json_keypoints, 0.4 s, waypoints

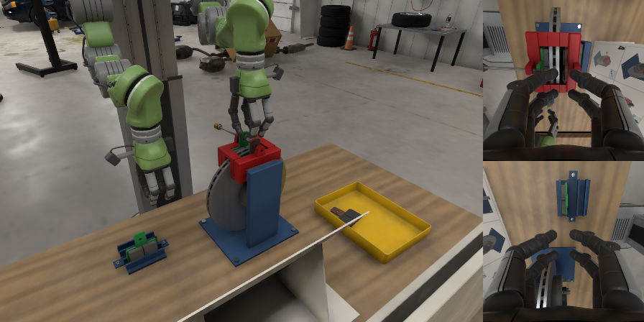R 596 -244 194, -1 1 -100, -100 0 1, 18, tips 18 -17 146, 18 17 147, -18 17 147, -18 -17 147. L 664 -24 323, 2 1 -100, 100 0 2, 15, tips 18 16 146, 18 -16 146, -18 -16 146, -18 16 146. Base. Camera 1199 -417 640, -71 49 -51, 57 82 0
{"right": {"points": [597.1, -245.1, 313.7, 615.3, -244.3, 193.6, 577.6, -244.4, 193.8], "thumb": [18.4, -16.7, 146.4], "index": [18.4, 16.9, 146.8], "middle": [-18.4, 16.9, 146.8], "ring": [-18.4, -16.8, 146.5]}, "left": {"points": [661.7, -25.1, 443.5, 681.3, -23.8, 323.8, 645.9, -23.8, 323.2], "thumb": [18.4, 15.6, 146.2], "index": [18.4, -15.7, 146.4], "middle": [-18.4, -15.6, 146.2], "ring": [-18.4, 15.6, 146.3]}, "base": [0.0, 0.0, 0.000]}

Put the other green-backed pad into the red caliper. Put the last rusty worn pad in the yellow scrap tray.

{"right": {"points": [586.5, -289.0, 249.0, 605.6, -288.5, 129.0, 567.9, -288.7, 128.9], "thumb": [18.4, -15.8, 146.5], "index": [18.4, 16.8, 146.8], "middle": [-18.4, 17.0, 146.7], "ring": [-18.4, -17.1, 146.7]}, "left": {"points": [663.2, -33.1, 441.9, 681.4, -33.2, 322.0, 645.9, -33.0, 321.9], "thumb": [18.4, 15.3, 146.5], "index": [18.4, -15.9, 146.5], "middle": [-18.4, -15.9, 146.3], "ring": [-18.4, 15.9, 146.4]}, "base": [0.1, 0.0, 0.000]}
